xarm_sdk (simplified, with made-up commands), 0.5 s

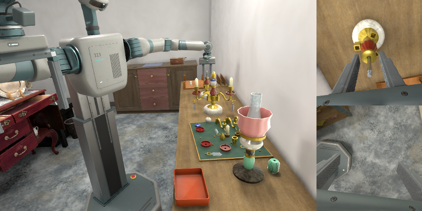R 454 -478 442, 0 0 -100, 0 -100 0, 128. L 261 904 183, -5 12 -99, -91 -43 0, 43. Base. Camera 928 -608 594, -59 72 -37, 79 60 -9
right.set_servo_cartesian([453.9, -477.7, 441.6, 179.9, 0.2, 0.0])
right.set_gripper_position(850)
left.set_servo_cartesian([260.8, 903.7, 182.7, -179.9, 7.3, -64.8])
left.set_gripper_position(288)
base.move(0.0, 0.0, 0.0)

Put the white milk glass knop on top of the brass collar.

right.set_servo_cartesian([454.1, -477.3, 442.0, 179.9, 0.1, 0.0])
left.set_servo_cartesian([262.8, 895.7, 219.1, -179.9, 7.1, -64.6])
base.move(0.1, -0.2, 0.0)
